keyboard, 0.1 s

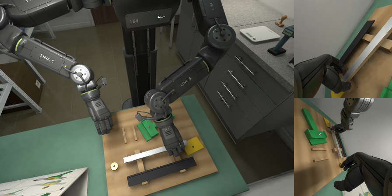R -174 510 264, -14 95 -28, 71 -10 -70, 38, tips 12 14 105, 17 65 106, 4 65 105, -11 65 102, -23 67 92. L 77 558 202, 24 97 7, -27 0 96, 32, tips 12 -17 104, 18 -62 105, 3 -62 105, -10 -62 102, -23 -64 92. Base. Camera 613, -2 79 61, 100 2 0

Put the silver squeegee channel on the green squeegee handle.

R> x1 L> f1
